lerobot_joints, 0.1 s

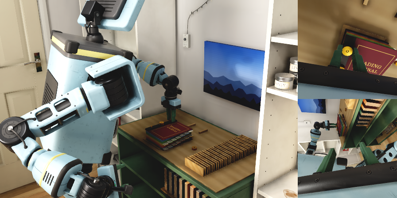R joints -59 -5 53 124 -54 86 143, 25 -339 177, 69 65 -32, -3 -42 -91, 60. L joints 95 34 -102 89 -100 71 70, 501 190 91, 0 0 -100, 24 -97 0, 24. Torso joints 478. Base. Camera -281 -1275 817, 38 86 -34, 91 -42 -4
{"right_j1.pos": -59.1, "right_j2.pos": -5.4, "right_j3.pos": 53.0, "right_j4.pos": 124.5, "right_j5.pos": -53.9, "right_j6.pos": 85.5, "right_j7.pos": 142.9, "right_grip.pos": 54, "left_j1.pos": 94.7, "left_j2.pos": 34.5, "left_j3.pos": -102.3, "left_j4.pos": 88.6, "left_j5.pos": -99.7, "left_j6.pos": 71.1, "left_j7.pos": 70.4, "left_grip.pos": 22, "t1.pos": 478.5, "forward.pos": 0.0, "left.pos": 0.0, "turn_left.pos": 0.0}

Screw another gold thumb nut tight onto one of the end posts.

{"right_j1.pos": -59.1, "right_j2.pos": -5.4, "right_j3.pos": 53.1, "right_j4.pos": 124.5, "right_j5.pos": -53.7, "right_j6.pos": 85.6, "right_j7.pos": 142.9, "right_grip.pos": 54, "left_j1.pos": 95.9, "left_j2.pos": 34.1, "left_j3.pos": -103.6, "left_j4.pos": 88.7, "left_j5.pos": -98.9, "left_j6.pos": 70.5, "left_j7.pos": 42.6, "left_grip.pos": 0, "t1.pos": 477.9, "forward.pos": -0.1, "left.pos": -0.1, "turn_left.pos": 0.0}
